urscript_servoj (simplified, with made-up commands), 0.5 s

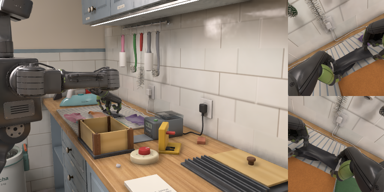R joints 87 2 -99 75 -136 72 -75, 593 92 49, 15 21 -97, 96 -27 9, 16, tips 15 25 125, 15 69 125, 7 43 74, -10 40 66, -21 39 59. L joints 60 43 -52 78 70 -57 12, 629 226 50, 1 -25 -97, -96 28 -8, 16, tips 15 -25 124, 15 -68 126, 7 -43 74, -10 -40 66, -21 -39 60. Torso joints 436. Base. Camera -303 -1184 406, 65 74 -17, 75 -66 -1
right: servoj([1.5179, 0.0311, -1.7258, 1.3153, -2.3667, 1.2496, -1.3036])
right: rq_move(212)
right: set_thumb([0.015, 0.025, 0.125])
right: set_index([0.015, 0.069, 0.125])
right: set_middle([0.007, 0.043, 0.074])
right: set_ring([-0.010, 0.040, 0.066])
right: set_little([-0.021, 0.039, 0.059])
left: servoj([1.0519, 0.7441, -0.9083, 1.3533, 1.2260, -0.9971, 0.2125])
left: rq_move(213)
left: set_thumb([0.015, -0.025, 0.124])
left: set_index([0.015, -0.068, 0.126])
left: set_middle([0.007, -0.043, 0.074])
left: set_ring([-0.010, -0.040, 0.066])
left: set_little([-0.021, -0.039, 0.060])
set_torso([0.436])
set_base([0.000, 0.000, 0.0000])

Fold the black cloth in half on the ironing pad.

right: servoj([1.5762, 0.0351, -1.6552, 1.2763, -2.2184, 1.2759, -1.4213])
right: rq_move(183)
right: set_thumb([0.015, 0.018, 0.125])
right: set_index([0.015, 0.076, 0.125])
right: set_middle([0.007, 0.043, 0.075])
right: set_little([-0.021, 0.040, 0.059])
left: servoj([1.1640, 0.7050, -0.9106, 1.2929, 1.2549, -1.1551, 0.2264])
left: rq_move(183)
left: set_thumb([0.015, -0.017, 0.124])
left: set_index([0.015, -0.076, 0.126])
left: set_middle([0.007, -0.043, 0.073])
left: set_ring([-0.010, -0.040, 0.065])
set_base([0.000, 0.000, 0.0001])
